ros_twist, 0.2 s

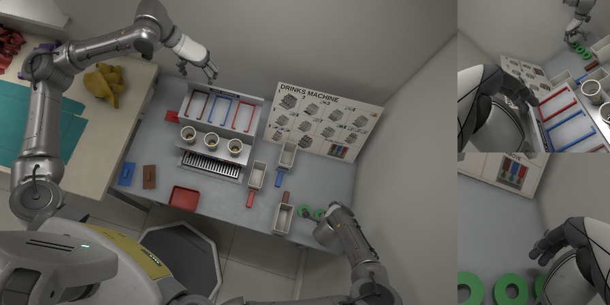R 599 -454 78, 0 0 -100, 97 -23 -1, 72, tips 11 6 134, 25 95 136, 7 95 135, -11 44 71. L 654 175 460, 0 0 -100, -35 94 0, 73, tips 11 -6 134, 26 -96 136, 7 -96 135, -11 -44 71. Base. Camera 258 -215 1271, 27 19 -94, 56 -83 0

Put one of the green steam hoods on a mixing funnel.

right_twist: {linear: {x: 0.004, y: -0.011, z: -0.037}, angular: {x: -0.04, y: 0.01, z: -0.02}}
right_gripper: {position: 0.073}
right_thumb: {thumb_x: 0.000, thumb_y: 0.000, thumb_z: 0.000}
right_index: {index_x: 0.000, index_y: 0.000, index_z: 0.000}
right_middle: {middle_x: 0.000, middle_y: 0.000, middle_z: 0.000}
right_ring: {ring_x: 0.000, ring_y: 0.000, ring_z: 0.000}
left_twist: {linear: {x: 0.000, y: 0.000, z: 0.000}, angular: {x: 0.00, y: 0.00, z: 0.00}}
left_gripper: {position: 0.073}
left_thumb: {thumb_x: 0.000, thumb_y: 0.000, thumb_z: 0.000}
left_index: {index_x: 0.000, index_y: 0.000, index_z: 0.000}
left_middle: {middle_x: 0.000, middle_y: 0.000, middle_z: 0.000}
left_ring: {ring_x: 0.000, ring_y: 0.000, ring_z: 0.000}
cmd_vel: {linear: {x: 0.000, y: 0.000}, angular: {z: 0.00}}
